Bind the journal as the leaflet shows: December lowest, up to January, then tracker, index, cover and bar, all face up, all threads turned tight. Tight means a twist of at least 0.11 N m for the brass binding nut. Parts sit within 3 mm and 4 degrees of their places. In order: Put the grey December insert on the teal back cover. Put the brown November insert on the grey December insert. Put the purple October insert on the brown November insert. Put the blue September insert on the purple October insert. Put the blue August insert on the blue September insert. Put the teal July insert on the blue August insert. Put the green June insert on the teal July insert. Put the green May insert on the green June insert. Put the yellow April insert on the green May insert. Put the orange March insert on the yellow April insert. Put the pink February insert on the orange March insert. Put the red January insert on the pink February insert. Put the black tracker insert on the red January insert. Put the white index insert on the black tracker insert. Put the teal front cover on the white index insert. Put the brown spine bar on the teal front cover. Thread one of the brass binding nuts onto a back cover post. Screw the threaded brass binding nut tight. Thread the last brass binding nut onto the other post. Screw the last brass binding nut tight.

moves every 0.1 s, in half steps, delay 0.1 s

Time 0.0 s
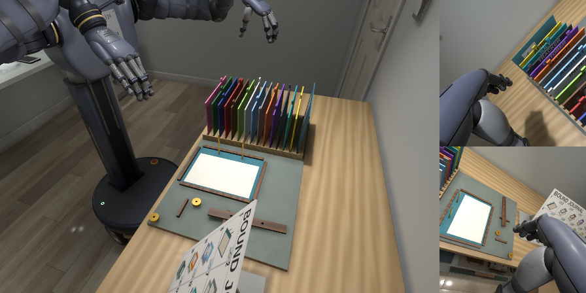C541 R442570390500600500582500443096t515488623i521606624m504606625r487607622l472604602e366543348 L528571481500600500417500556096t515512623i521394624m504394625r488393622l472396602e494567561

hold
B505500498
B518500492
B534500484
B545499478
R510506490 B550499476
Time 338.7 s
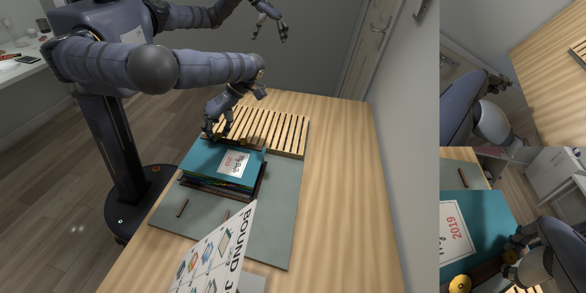C541 R495620404501600500403500475019t514530624i524563625m506563625r490540566l479539560e465549363 L545582510500600500404500529096t515512623i521394624m504394625r488393622l472396602e489578575

R499500498500608500500t503523492l501501497
R499500498500610500500t504525491i498487496m499487495r500500497l501501497e450504445
R499500498502610499500t505528488i497486495m499486494r500500497
R497500500502610499500t505532486i497484494m499485493l500500498e429500436
R497500500502610499500m499485493r500500497l500500498
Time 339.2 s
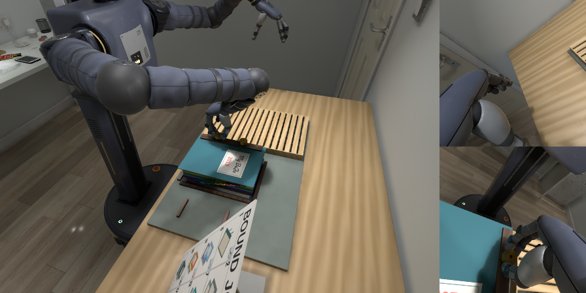C541 R495620403501600499427501568015t515532624i523563625m506561625r490540561l479540555e455551350 L545582510500600500404500529096t515512623i521394624m504394625r488393622l472396602e489578576

R497500500502610499500t505530487l500500498e416492443
R498500501502610499500t505528488i498485494m499486494r500501497l500501498
R498500501502608499500t504526489i498486495m500488495l500501498e421474462
R498500501502596499500t504525490i498487495m500489495
R500500503499582498500t503524491i498487496m500490496r499501499l500501498
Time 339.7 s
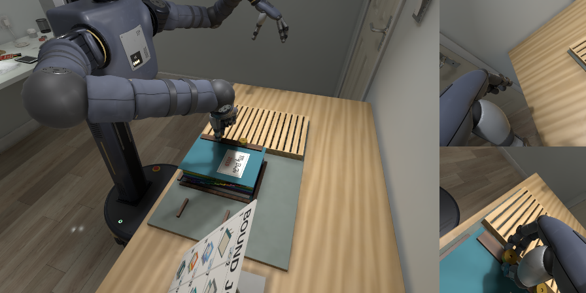C541 R495620403500600499509501600015t515532624i524563625m505561625r490541558l479541552e434548337 L545582510500600500404500529096t515512623i521394624m504394625r488393622l472396602e489578576

R500500503500574500500t503523492i498488496e473446501
R500500503502564499500r500501499
R500500503500554500500t503522492m500491496r500501499e499450516
R500500503500548500500i498489496e498476507
R500500503500548500500t504522492e494508495
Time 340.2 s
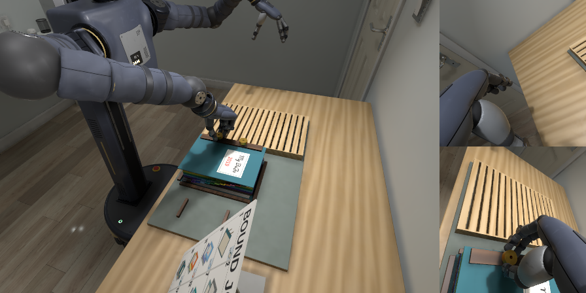C541 R494620403500600499571500571015t514531624i524562625m505561625r490542556l478542551e427535337 L545582510500600500404500529096t515512623i521394624m504394625r488393622l472396602e489578576

R500500503501554502500r500501500e494544485
R500502503500566500500t505523492e497568480
R501500502500574500500t506524491m500490496e512570489
R501500502500586500500
R503500500500598500500
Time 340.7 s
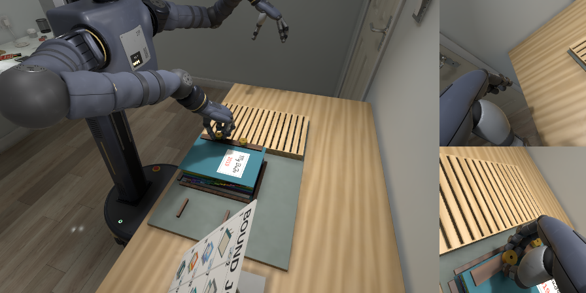C541 R494620404500600500598500521015t514531624i524562625m505561625r490543556l478542550e427546334 L545582509500600500404500529096t515512623i521394624m504394625r488393622l472396602e489578576

R504500502499606498500t505525491i498488496
R504500502499610498500t505525490m500489495e607504562
R504500502500610500500
R503500500498612501500e594510571
R503500500498612501500e585484581
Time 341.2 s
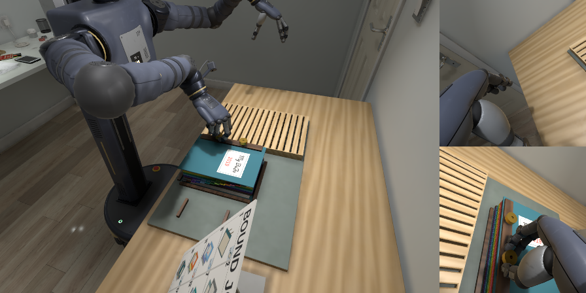C541 R494620404501600501572500430015t514531624i524562625m505561625r490543556l478542550e448550345 L545582510500600500404500529096t515512623i521394624m504394625r488393622l472396602e489578575

R503500500498612501500e570450585
R503500500498592501500e547458565
R503500500498556501500e526476541
R503500498500532503500t505525490i498487495e513484523
R502500499500524503500e509484518
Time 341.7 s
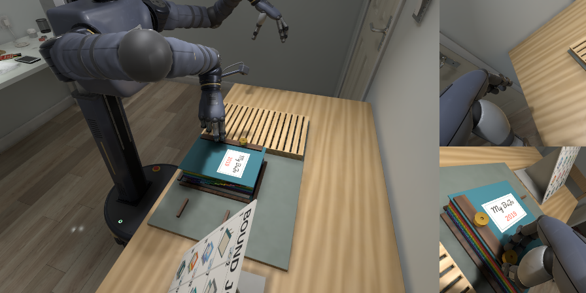C541 R495620404501600500504500400015t514531624i524562625m506561625r490543556l478542550e463542362 L545582510500600500404500529096t515512623i521394624m504394625r488393622l472396602e489578576

R502500499498522501500
R503500500500520500500t505527489e506492511
R502500499501520502500
R502500499501522502500e504496509
R502500499500522503500e505490514
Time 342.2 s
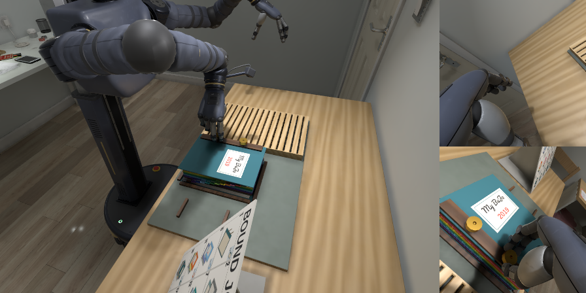C541 R495620404501600500485500401015t514531624i524562625m506561625r490543556l478542550e465540365 L545582510500600500404500529096t515512623i521394624m504394625r488393622l472396602e489578576

R499504508501516504500e509440551
R499502506501518504500e503372606
R503498498500516500500i497485495m500488495e493386600
R502498496499510498500t504525491
R502500496t505526490
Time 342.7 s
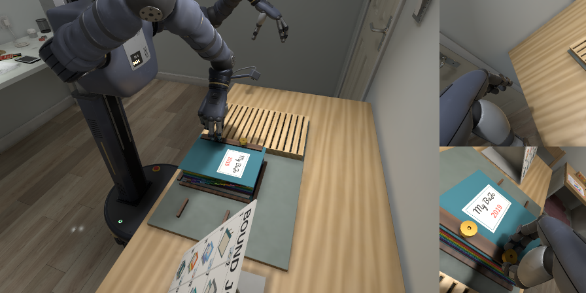C541 R495620404501600499470499405015t514532623i524563625m506562625r490543556l478542550e465521382 L545582510500600500404500529096t515512623i521394624m504394625r488393622l472396602e489578576

Ri498484494
Rt505523492i498488496m500490496
R503500500501498502500t502511497i499496499m500496499
R503500500501494502500t500501500i499501500m500501500e500508487
R502500499500482500500t500499500i500502500m500502500e500516477
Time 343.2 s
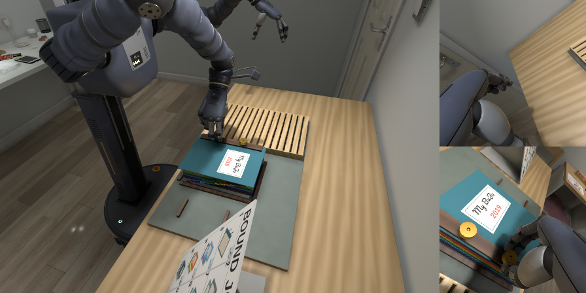C541 R495620404501600500470500405016t514530624i523563625m506561625r490543556l478542550e465520383 L545582510500600500404500529096t515512623i521394624m504394625r488393622l472396602e489578575

R502500499498468501500t500498500i500503500m500503500e498528461
R500500500500438503500t500498499i500504500m500504500e492534446
R498502501501408502500t500498499i500502500e479532433
R498502501500394500500e467534420
R498500501499390498500
